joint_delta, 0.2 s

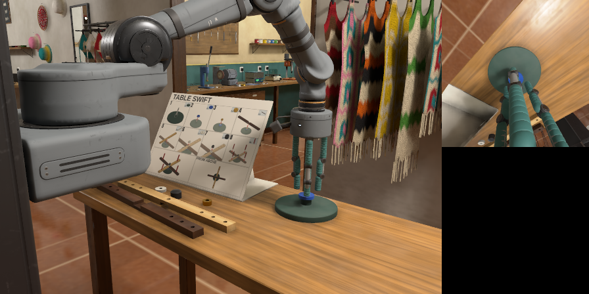R joints -16 31 60 83 -11 43 -27, 631 -70 64, 0 0 -100, 0 -100 0, 46. Torso joints 891. Base. Camera -197 -560 400, 70 67 -24, 69 -72 -1

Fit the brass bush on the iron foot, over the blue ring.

R507491436514482561485500
